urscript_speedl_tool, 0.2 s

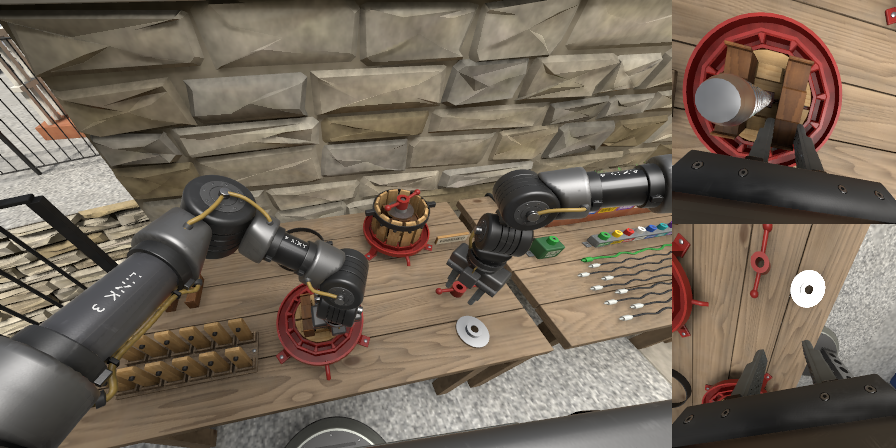R 306 564 308, -1 100 -1, 65 0 -76, 50. L -5 669 280, -5 97 25, 98 0 18, 27. Base. Camera 775, 0 73 69, 100 0 0

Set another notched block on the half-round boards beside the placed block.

speedl(in_tool([0.000, 0.000, 0.000, 0.00, 0.00, 0.00]), a=5) # right
rq_move(140) # right
speedl(in_tool([0.000, -0.003, 0.006, 0.00, 0.00, 0.00]), a=5) # left
rq_move(220) # left
set_base([0.000, 0.000, 0.00])
